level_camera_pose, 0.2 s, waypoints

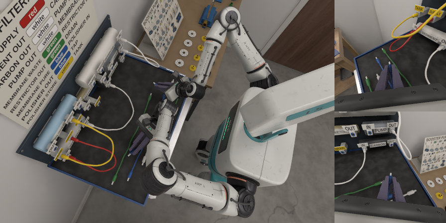R 51 954 519, -53 72 45, 69 7 72, 12. L -52 961 200, -51 71 -49, -69 0 72, 12. Base. Camera 1030, 9 92 37, 100 -10 0
R513739380447572545569507572012 L487740300449571451431500572012 B500500500

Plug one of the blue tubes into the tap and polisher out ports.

R505734370441572537564513576000 L483734295442571459442500582000
